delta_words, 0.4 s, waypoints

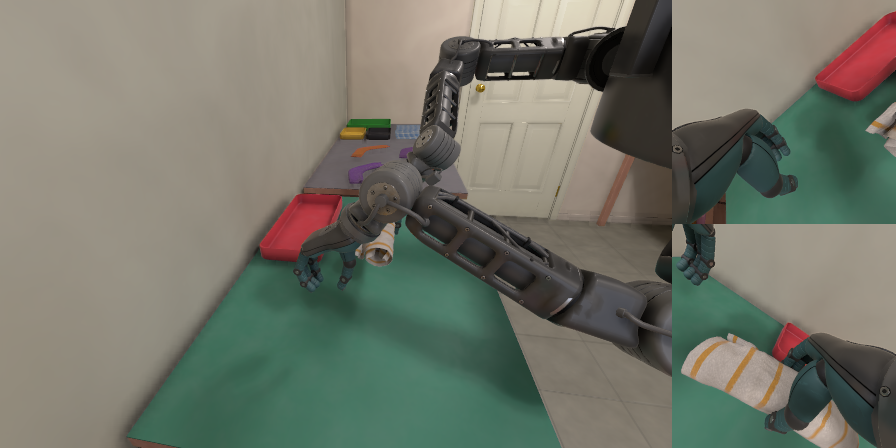R 89 369 644, -4 100 1, -97 -4 23, 48, tips 14 6 124, 25 69 126, 8 70 126, -10 43 56. L -24 358 438, -1 100 0, 93 1 -36, 30, tips 15 -25 124, 21 -69 126, 4 -70 125, -13 -70 122. Camera 487, -2 48 87, 100 4 0

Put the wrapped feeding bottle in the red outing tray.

R left 63 away 74 tipaway 1 ccw 1 tipleft 4 close 15t503538493i497481495m498482493r500500500 L right 0 open 1t500500500i500500500m500501500r500500500
